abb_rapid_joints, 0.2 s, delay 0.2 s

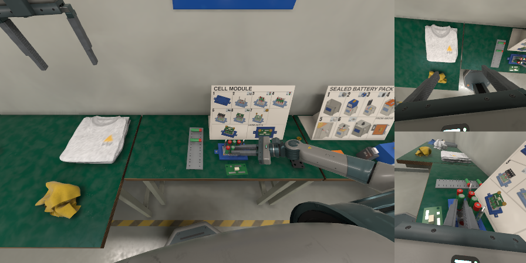R joints 1 65 -39 102 -39 29 -101, 478 -289 855, 42 80 -42, 89 -47 0, 16. L joints 120 38 -102 86 112 -98 47, 637 258 1300, 0 0 -100, 0 -100 0, 128. Torso joints 816. Base. Camera 128 -17 1534, 59 -13 -79, -22 -98 0
T_ROB_R: MoveAbsJ [1.4,65.2,-38.8,102.2,-39.2,28.8,-101.3], vmax, fine, tool0;
T_ROB_R: g_MoveTo 16.4;
T_ROB_L: MoveAbsJ [119.5,38.2,-102.2,85.9,112.4,-98.1,46.9], vmax, fine, tool0;
T_ROB_L: g_MoveTo 128.0;
Set_torso [816.0];
Set_base [0.0,0.0,0.0];

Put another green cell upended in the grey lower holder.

T_ROB_R: MoveAbsJ [1.3,65.1,-38.7,101.9,-39.1,29.1,-101.5], vmax, fine, tool0;
T_ROB_R: g_MoveTo 26.5;
T_ROB_L: MoveAbsJ [119.5,38.2,-102.2,85.9,112.4,-98.1,46.8], vmax, fine, tool0;
Set_base [0.1,0.0,0.0];
